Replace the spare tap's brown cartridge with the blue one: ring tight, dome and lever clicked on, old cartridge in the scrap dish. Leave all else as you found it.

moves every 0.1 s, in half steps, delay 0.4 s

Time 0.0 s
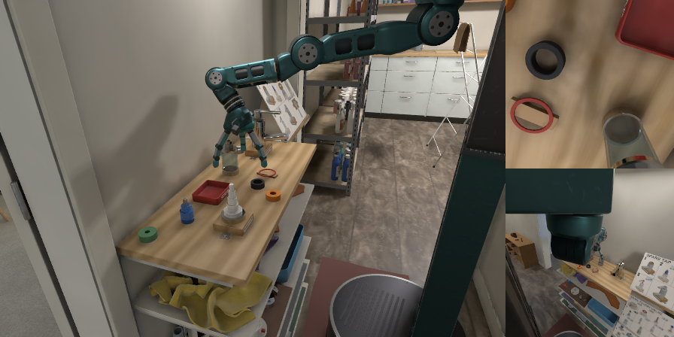C525 R486600478500600500417500555148t500416653i573542653m427542653e535524487

hold
R500496500
R500482500e500484500
R500466500e500468500
R500452500e498442501
R502450501e496434501
R502452501e498444501
R500454500e500452500
R500460500e500458500
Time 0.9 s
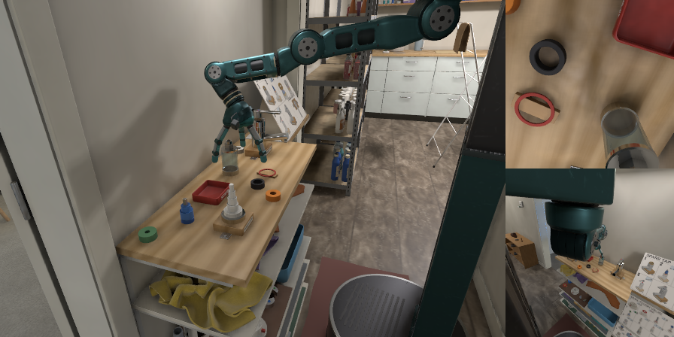C525 R486595478500600500417500555148t500416653i573542653m427542653e535520487

R500460500e500460500
R500460500e500460500
R500464500e500468500
R500478500e504494501
Re507506502
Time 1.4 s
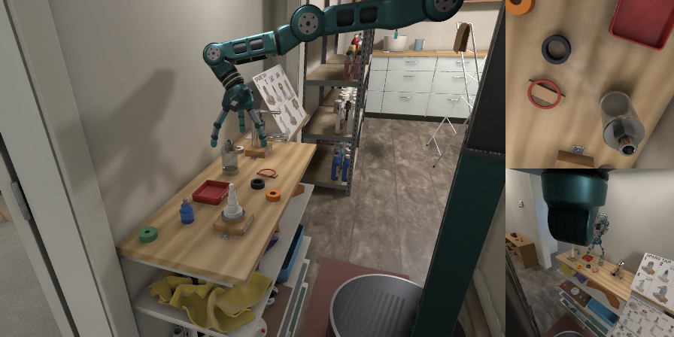C525 R487582478500600500417500555148t500416653i573542653m427542653e535506487

hold
hold
hold
hold
B500500502
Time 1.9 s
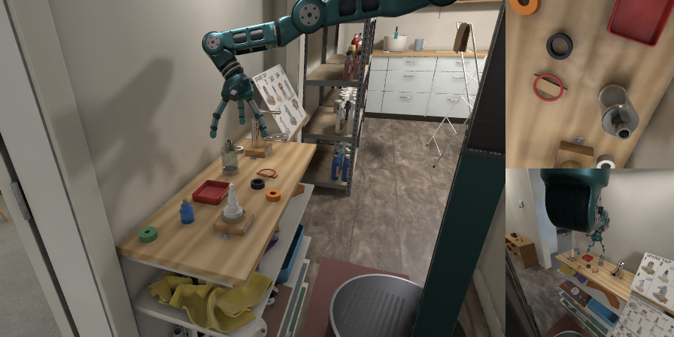C525 R487576478500600500417500555148t500416653i573542653m427542653e535501487

B500500507
B500500515
B500500523
B500500531
R501500498 B500500538
R501500498 B500500545
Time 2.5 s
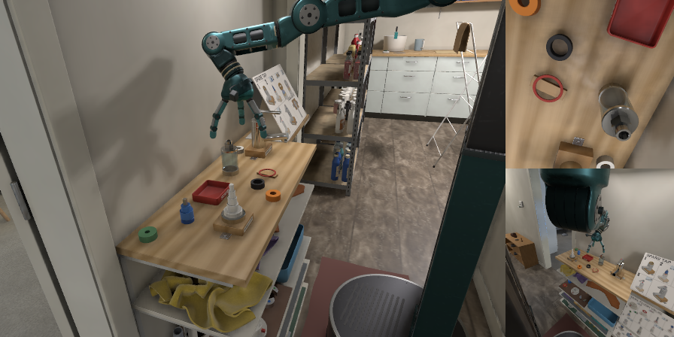C525 R486576477500600500416500555148t500416653i573542653m427542653e535501487

B500500552
R499498498 B500500558
B500500563
R501500498 B500500568
B500500573
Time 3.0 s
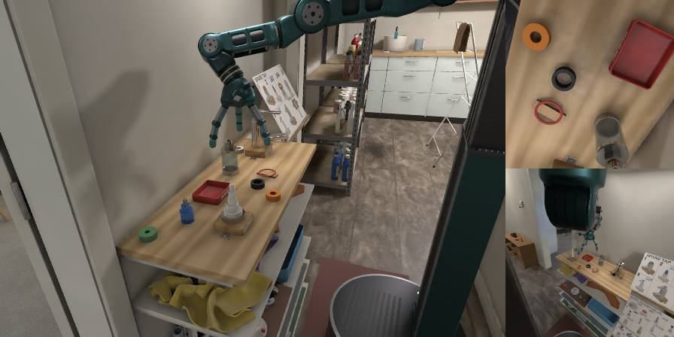C525 R487576459500600500410500544148t500416653i573542653m427542653e535500474

B500500577
B500500580
B500500582
B500500584
B500500585
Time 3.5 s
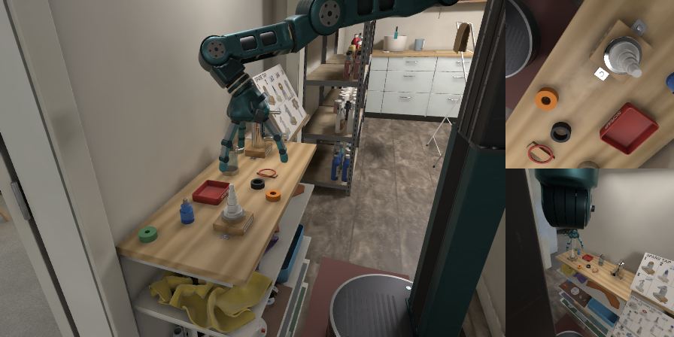C525 R496576423500600500402500521148t500416653i573542653m427542653e538500450

B500500585
B500500585
B500500584
B500500582
B500500578
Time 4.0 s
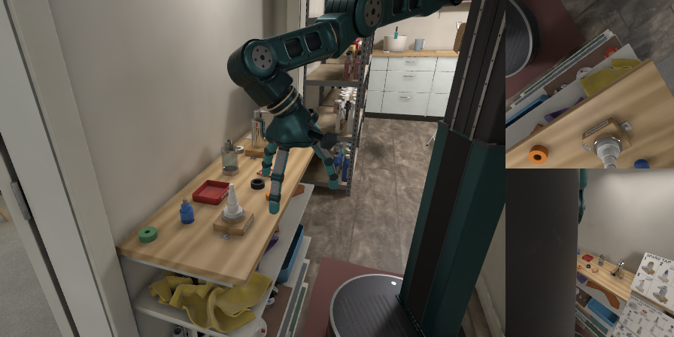C525 R518576383500600500400500491148t500416653i573542653m427542653e550500421

B500500575
B500500571
B500500566
B500500560
B500500555
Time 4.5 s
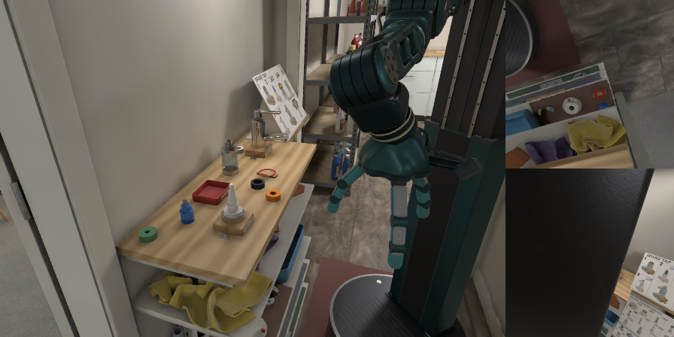C525 R551576352500600500408500461148t500416653i573542653m427542653e571500398

B500500549
R498500501 B500500542
B500500534
B500500527
R496500501 B500500519
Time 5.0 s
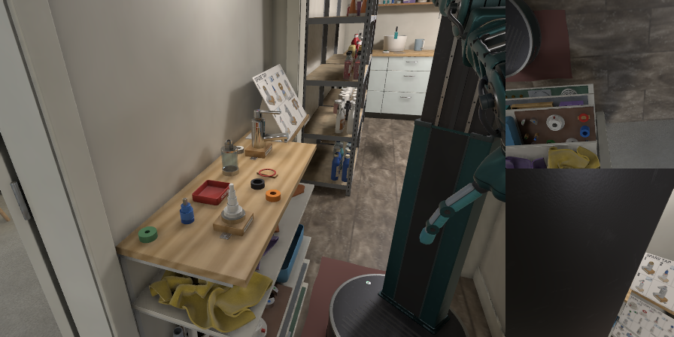C525 R583576335500600500420500441148t500416653i573542653m427542653e591500384

B500500511
B502500504
R498498501 B511500500
B526500499
B541500499
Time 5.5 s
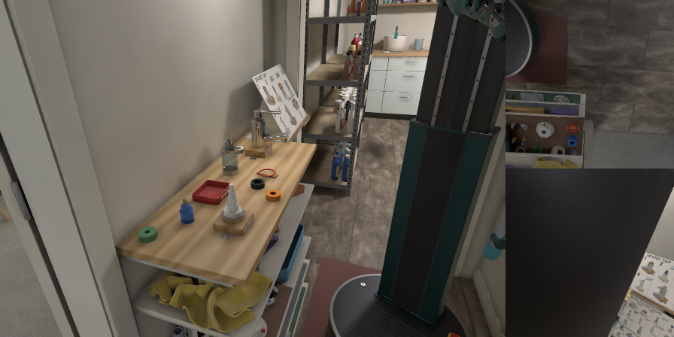C525 R600576330500600500427500431148t500416653i573542653m427542653e602501380

B551500500
B555500500
B554500500
B546500499
B533500500
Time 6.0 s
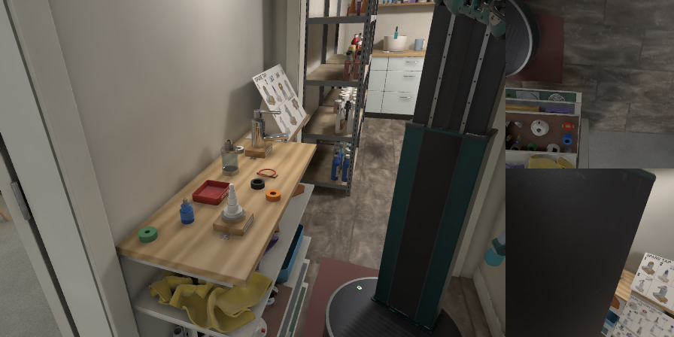C525 R595575324499600499428499431148t500416653i573542653m427542653e595501373

B517500500
B504500494
B499500479
B499500461
R494500502 B500500446
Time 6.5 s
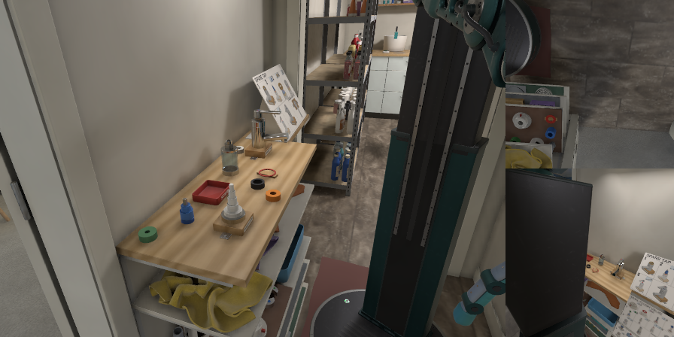C525 R574577305500600501428501431148t500416653i573542653m427542653e577501355

B500500437
B500500434
B500500439
B500500451
B500500467
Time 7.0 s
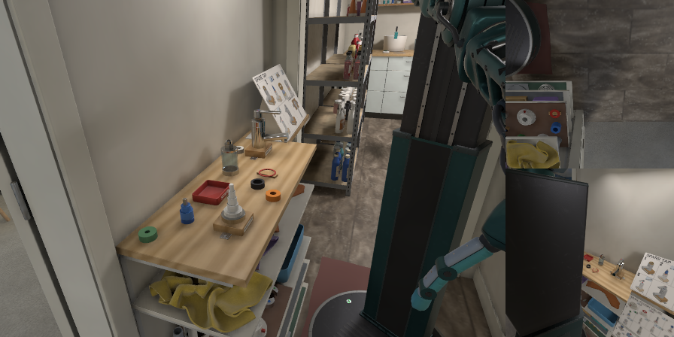C525 R561576309499600500421500438148t500416653i573542653m427542653e567501358

B500500485
R503502495
hold
hold
hold
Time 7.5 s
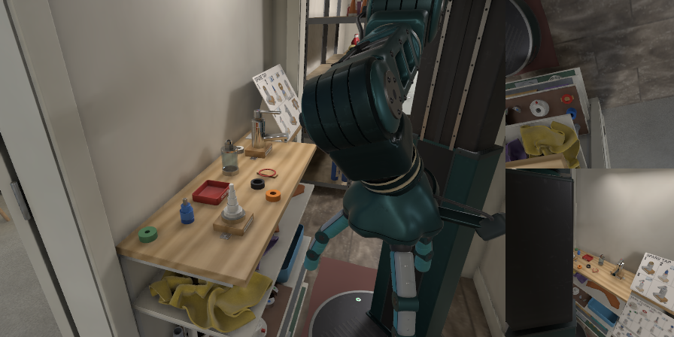C525 R533576322500600500411500455148t500416653i573542653m427542653e549501369

hold
hold
hold
hold
R498500501500502500500
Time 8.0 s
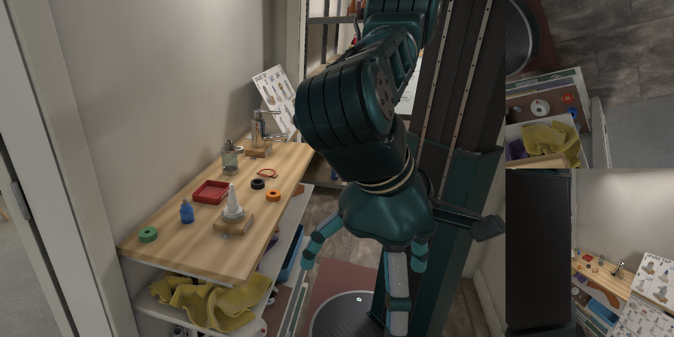C525 R533576322500600500410500456148t500416653i573542653m427542653e549501369

R485502506501510502500
R461506517503524503500e482522518
R437510533505542505500e466542528
R418514548510558505500e458546541
R407514560512570505500e453544553
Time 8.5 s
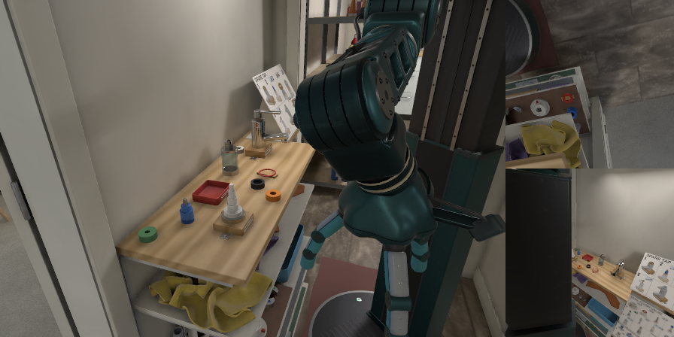C525 R533576322500600500410500456148t500416653i573542653m427542653e549501369

R409514574513576502500
R417510580513578501500
R433510579512572497500
R449508571509560495500
R465504554507546496500
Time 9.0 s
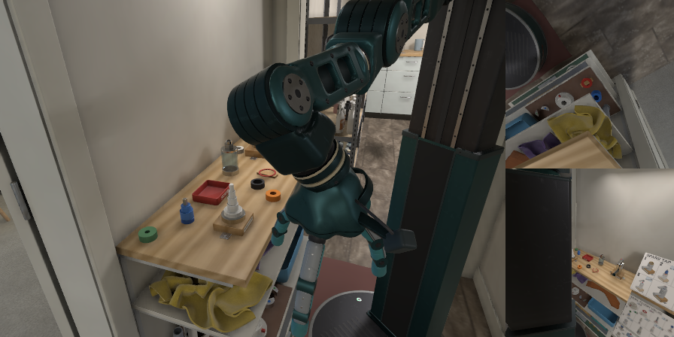C525 R515579332497600508400497497148t500416653i573542653m427542653e540509378

R480502533505530496500
hold
R499500502
hold
hold
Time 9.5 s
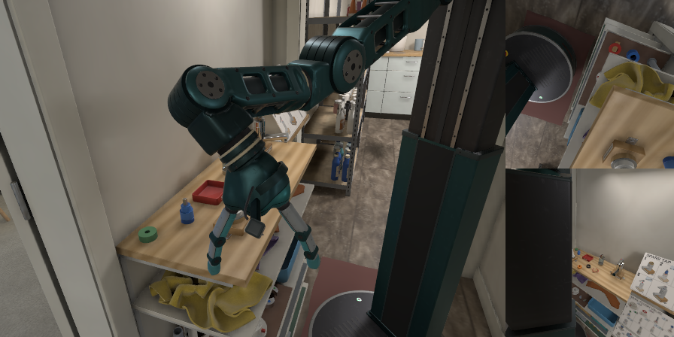C525 R500581350507598516414497551148t500416653i573542653m427542653e531521393

R476492526500520500500t500504500i496498500m504498500
R451484554501542502500t500510500i492495500m508495500
R436484581498558501500t500512500i490494500m510494500
R437486599498562499500t500510500i491495500m509495500
R443490614496564499500t500507500i491495500m509495500
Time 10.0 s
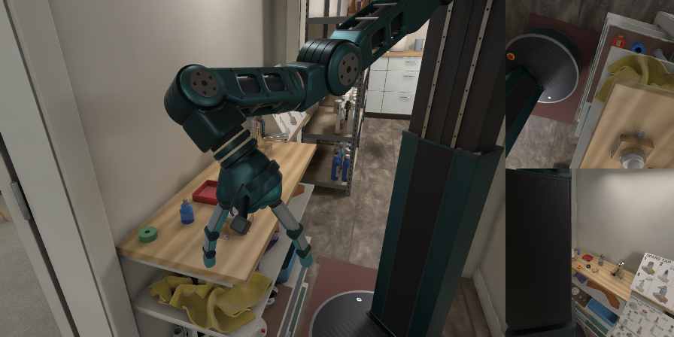C525 R498581353509598517419498558148t500416653i573542653m427542653e531522394

R451492620494562500500t500505500i491495500m509495500
R463496625492560500500t500505500i491495500m509495500
R472496627492556500500t500506500i491495500m509495500
R483496630492554500500t500507500i490494500m510494500
R490492632494554500500t500508500i490494500m510494500
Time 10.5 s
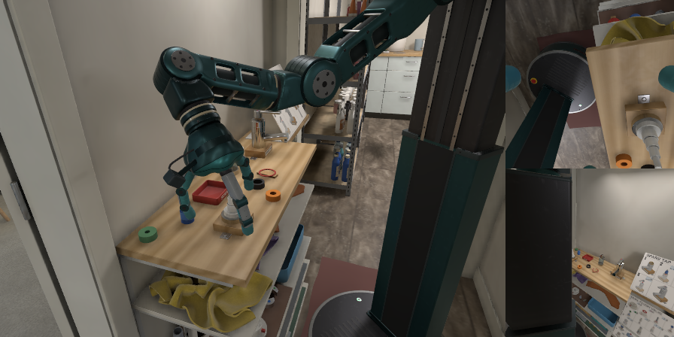C525 R484577374516598509457499590123t500430653i560535653m440535653e526532412

R496492632494552502500t500508500i490494500m510494500
R502490630497550503500t500508500i490494500m510494500
R510488628497552503500t500508500i490494500m510494500
R513484627499552502500t500508500i495497500m505497500
R517482626499550502500t500510500i495497500m505497500
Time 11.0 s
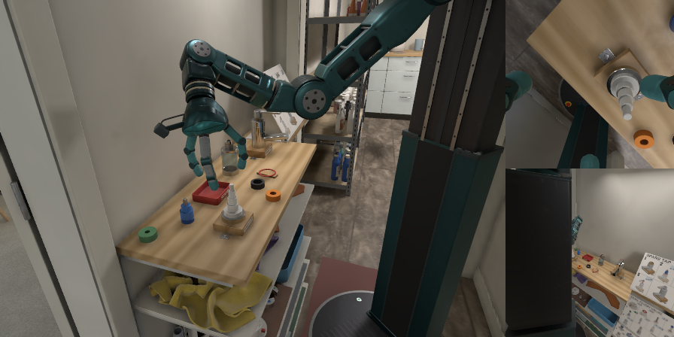C525 R477576408516598492509507599095t500439653i546527653m454527653e531545436

R520482627501550502500t500512500
R520480627503552503500t500501499i498499499m503499499
R522480627505554503500t500508498i488493496m512493496
R523478624504554501500t500503500i499499500m501499500
R525478624504552501500t500507499i493496498m506496498
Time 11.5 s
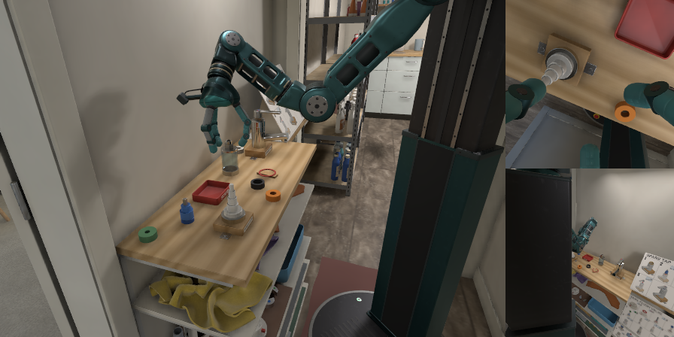C525 R479572443506598482553512584070t500452653i535520653m465520653e540552454

R525478624506552500500t500516496i484491494m516491494
R526478626506554500500t500501500i503502501m496502501
R527478623506554498500
R527480623507552496500
R527482623507550494500t500497501
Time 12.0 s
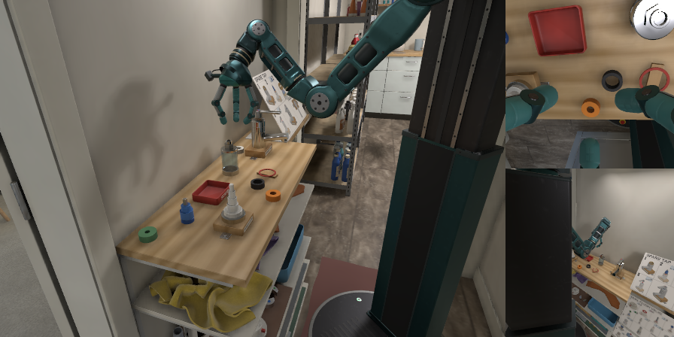C525 R484567473496599483584512553053t500461652i528516651m472516651e547553468

R529484623507550494500
R528490613508546491500
R527496601508540491500
R525500588507534490500
R522504577507530490500
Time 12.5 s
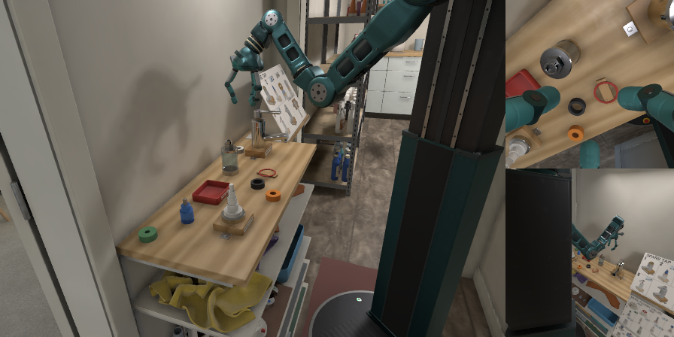C525 R492561507492599491599509507056t500463652i531518652m469518652e551549481

R511504547506518492500
R504502515
hold
hold
R499500498500500500500
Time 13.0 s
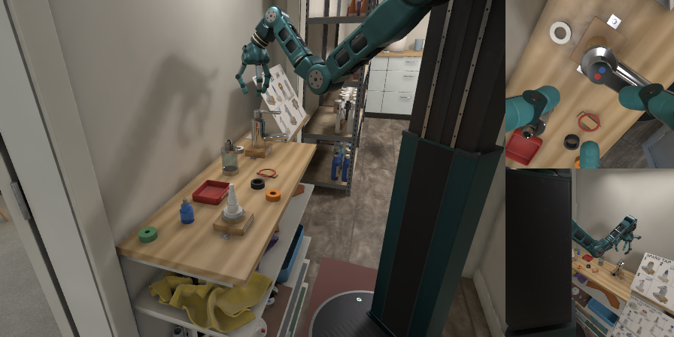C525 R500560537498600499594501467057t500463652i532518652m468519652e551542491

R500504500
R501520502
R502538499
R502552499
R502556499
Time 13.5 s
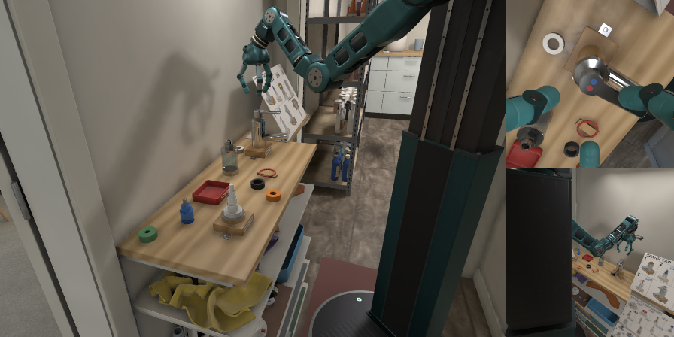C525 R500560539500600500594500465057t500463652i532518652m468519652e551542491

R502552499
R500544500
R500534500
R500528500
R500516500
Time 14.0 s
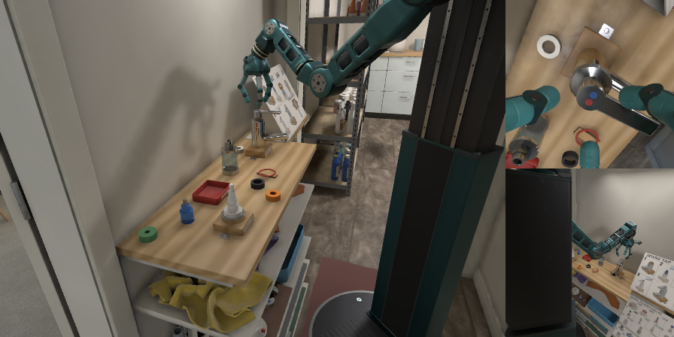C525 R501571539500600500594500465057t500463652i532518652m468519652e554546489

hold
hold
Rt500502500i498499500m502499500
R502500499500498500500t500504500i496497500m504497500
Rt500504500
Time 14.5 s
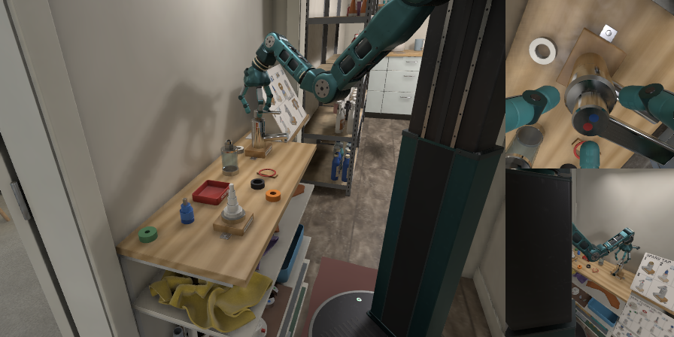C525 R501579539500600500594500465057t500463652i532518652m468519652e556549486

Rt500504500i496498500m504498500
Rt500504500i496498500m504498500
Rt500504500i496498500m504498500
Rt500504500i496498500m504498500
Rt500504500i496498500m504498500
Rt500504500i496498500m504498500
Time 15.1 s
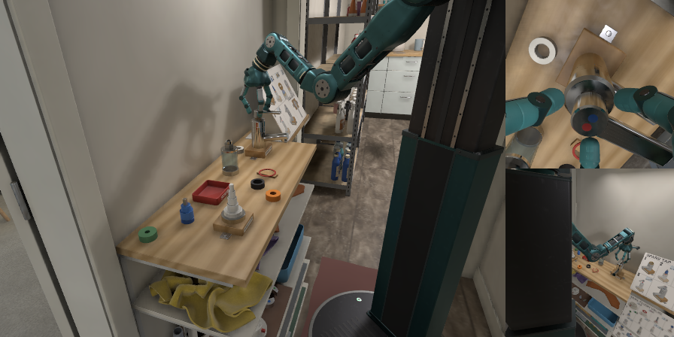C525 R501579539500600500594500466049t500467652i528516652m472516652e556549486

Rt500504500i496498500m504498500
Rt500504500i496497500m504498500
Rt500504500i496497500m504498500
Rt500504500i496497500m504497500
Rt500504501i500500499m500500499
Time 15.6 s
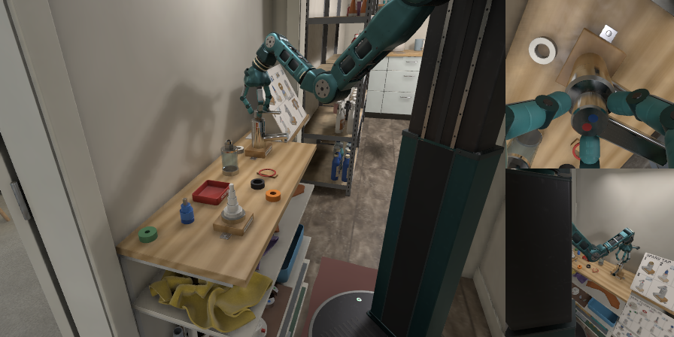C525 R501579539500600500594500466035t500474652i522513652m477513652e556549486

Rt500508497i488493494m512493494
Rt500518491i476486485m524486485
R500498500t500525485i467481477m533481477
R500486500m532482478
R499474498
R500460494501498502500
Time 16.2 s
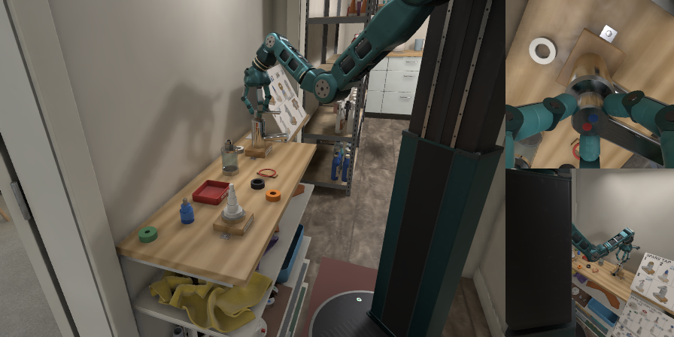C525 R501579539500600500594500466027t500479653i519511652m480511652e556549486

R499458484502496506500
R498474455503492510500
R495496424504488513500
R487524410504488515500
R474548410504488515500
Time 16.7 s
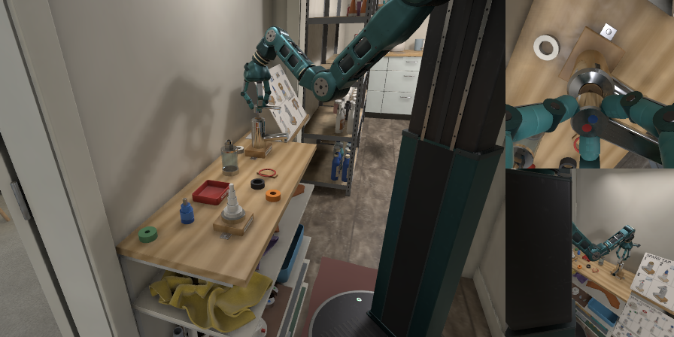C525 R501573538499600501594501466025t500480652i518510652m481511652e555548487

R467572422503488512500
R463586438501488512500
R468598455501492510500
R475602470500494508500
R484596482500494506500
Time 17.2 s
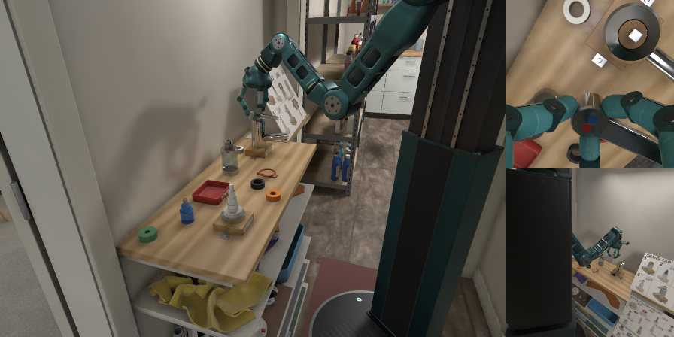C525 R496578518486599504596515476025t500480652i518510652m481511652e560558474

R493582490502496506500
R497566497
R499554498
R500540500
R500530500
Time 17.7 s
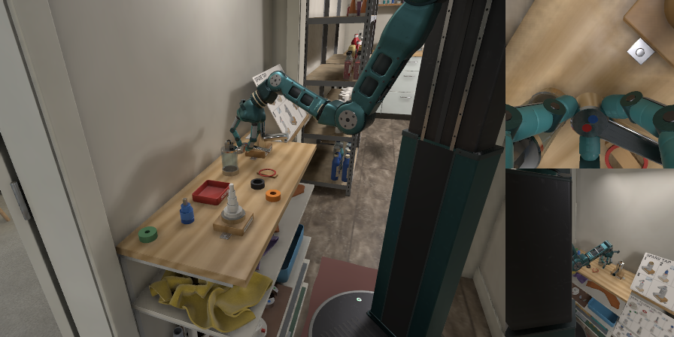C525 R489603509479598504596521483025t500480652i518510652m481511652e567565463

R500516500
hold
hold
Rt500513494i483491491m517490491
R500500500500498500500t500501500i499500500m501500500
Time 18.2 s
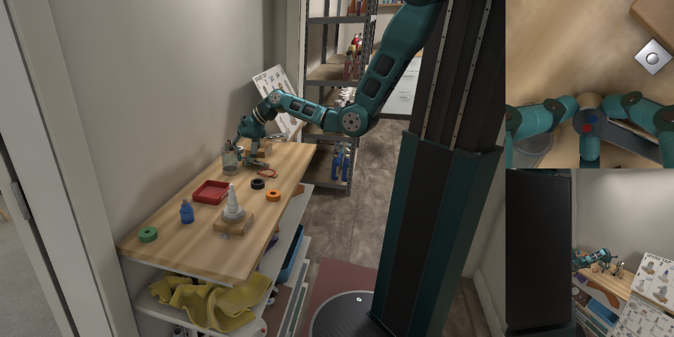C525 R489615509478597504596523484025t500480652i518510652m481511652e569566461

Rt500499500i501500500m499500500
R500500500500498500500t500499500i501501500m499501500
R500498500t500498499i501501499m499501499
R500494500500498500500i502501500m498501500
R500480500t500491500i509505500m492504500
R501464502t500486500i513508500m488507500
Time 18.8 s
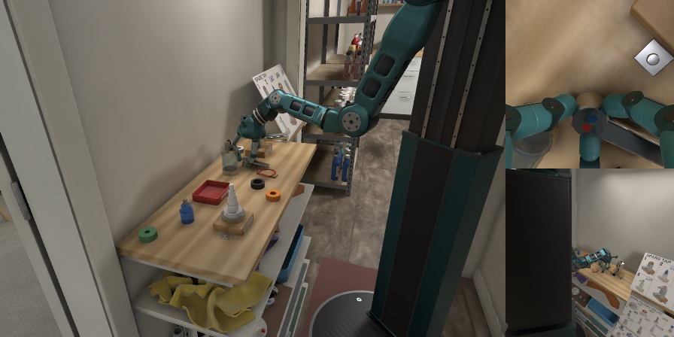C525 R489615509478597504596523485028t500478652i519511652m480512652e569566461

R502448501t500483501i515509500m486508500
R507436504499504498500
R520422513498508494500
R535412521498510492500
R544412531497510490500
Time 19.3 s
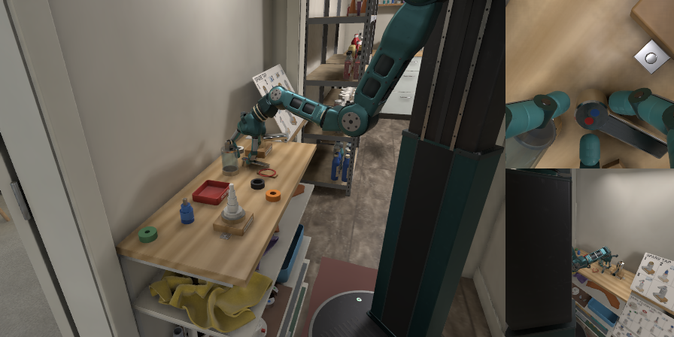C525 R489612509478597504596523486039t500472652i524514652m476514652e569565461

R548418538497512488500
R545422554496514487500
R536430567496516487500
R517444580496518485500
R498464588496520485500
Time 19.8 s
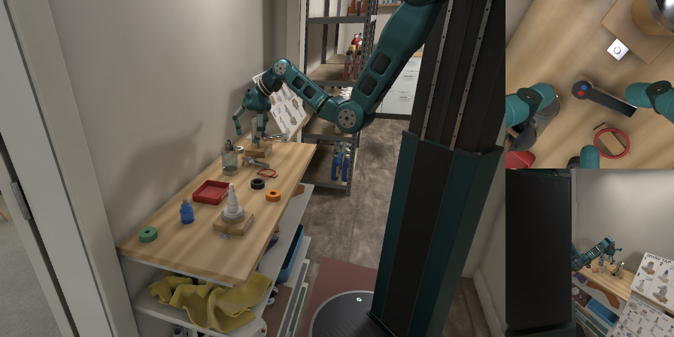C525 R496591513482598504596518479068t500458653i537521652m464521652e567564465

R485502579494518487500
R483540557495514489500
R490556530
R496556509
R499548498
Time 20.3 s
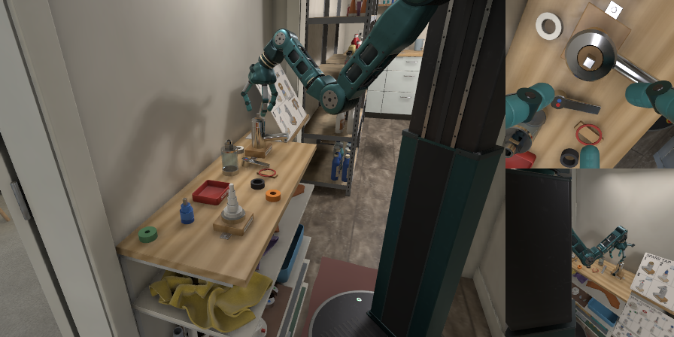C525 R503574531495600502593506464068t500458653i537521652m464521652e559553481

R501536498
R500522500502500499500
hold
hold
hold
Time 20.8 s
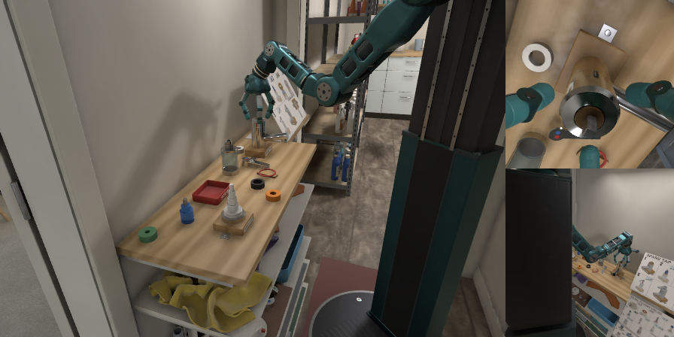C525 R501585539500600499591500458068t500458653i537521652m464521652e557551484

Rt500503500i498499500m502499500
Rt500505500i496498500m504498500
Rt500505500
Rt500505500i496498500m504498500
Rt500505500i496498500m504498500
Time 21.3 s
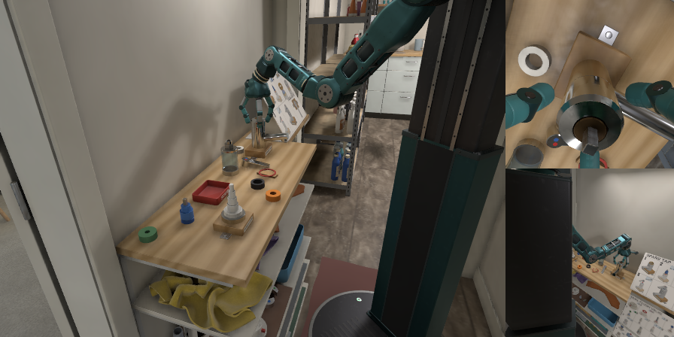C525 R501589539500600500591500458068t500458653i537521652m464521652e557552483

Rt500505500i496498500m504498500
Rt500505500i496498500m504498500
Rt500501500i496498500m504498500
Ri500500501m500500501
Rt500510497i489494497m511494497
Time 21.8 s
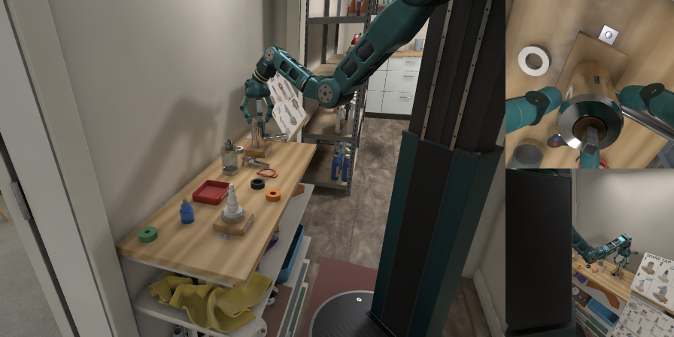C525 R501589539500600500591500458056t500465653i532519652m468518652e557552483

Rt500520493i478487491m522487491
Rt500526489i470483484m530483484
R502498499
R501488498
R501474498
R502458499t500523490
R503450497
R515444487500504500500
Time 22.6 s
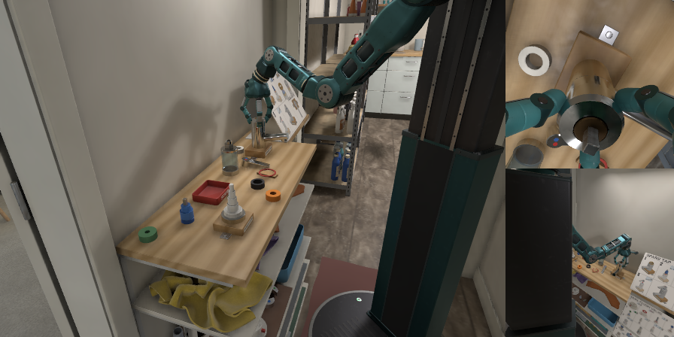C525 R501589539500600500591500458048t500469652i528516652m471517652e557552483

R531446477500506500500
R558466456500506500500
R579492436499508498500
R582516424498508499500
R573534421498510499500
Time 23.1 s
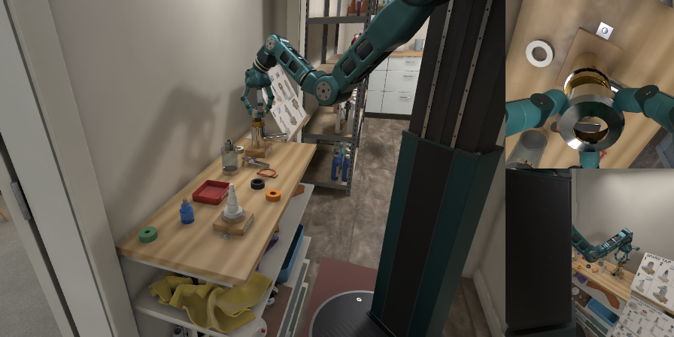C525 R502580538500600500591500458048t500469652i528516652m471517652e556550485

R551562429498510499500
R525588441499510498500
R507604459499508498500
R499608475
R498600486500504500500
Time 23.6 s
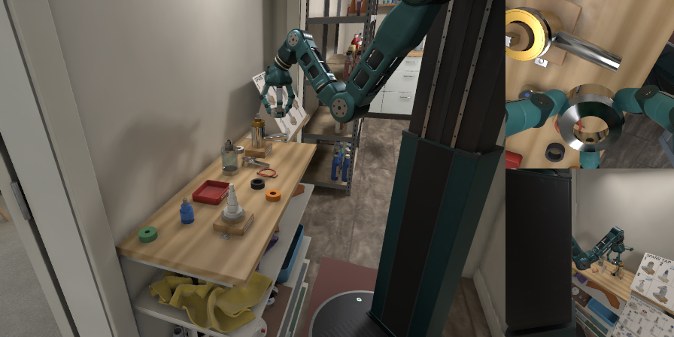C525 R519576524499600501588501452048t500469652i528516652m471517652e568561472

R498586494
R499568498
R500552500
R500538500
R500530500
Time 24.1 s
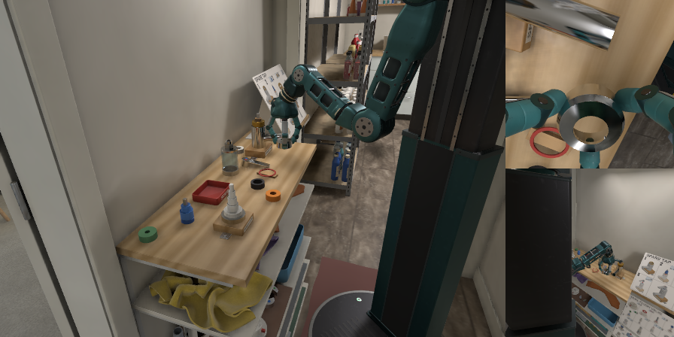C525 R523603512501600500584500445048t500469652i528516652m471517652e579569456

R500516500
hold
R502500499
hold
R500500500t500517494i478488490m522487490
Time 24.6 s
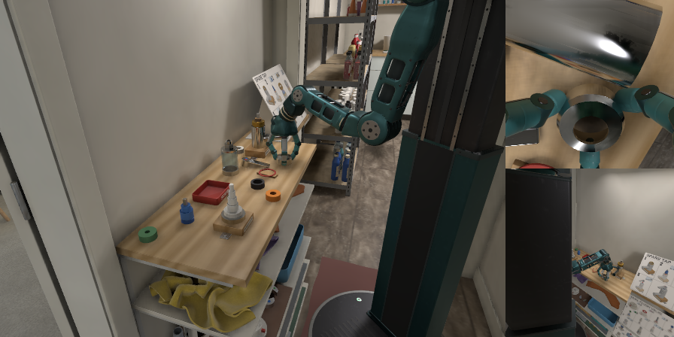C525 R523617512500600500583500445048t500469652i528516652m471517652e581569453

Rt500506499i492496498m508495498
Rt500499500i501500500m499500500
R500498500500498500500t500499500
Rt500498500i501501500m499501500
R498498501500498500500i501501500m499501500
R498494501t500494500i504503500m496503500
R500478500500498500500t500494500i505503500m495503500
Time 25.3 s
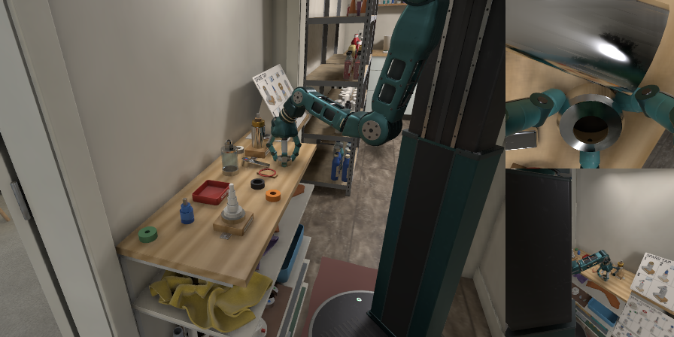C525 R523617512500600501583500445050t500468653i529517652m470517652e582570453

R502460499i504502500m497502500
R501442502
R501426504500502500500
R503406510
R504394520498504501500
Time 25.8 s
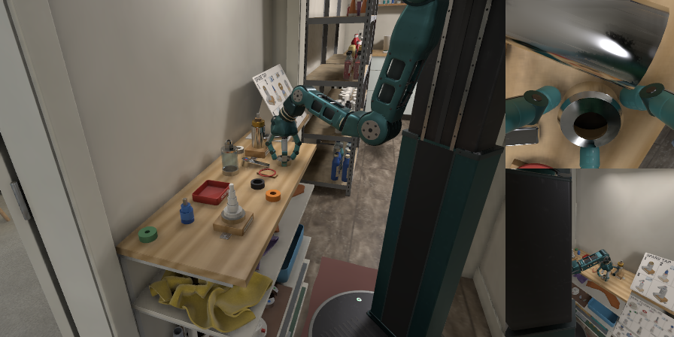C525 R523615512500600500584500446060t500462653i533519653m466519652e581569454

R499392532498506499500
R489396541499506498500
R470408554499506498500
R452422564
R432448569500504500500
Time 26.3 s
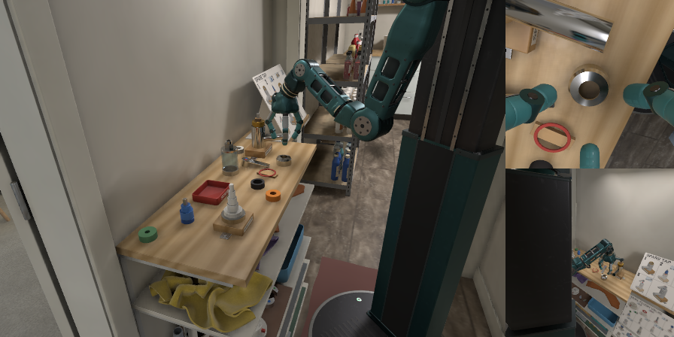C525 R524597513500600501584501446064t500460653i535520653m465520652e577568460

R422478568502502499500
R425518559502502499500
R438550545501502502500
R463566525501504502500
R486566510501506502500
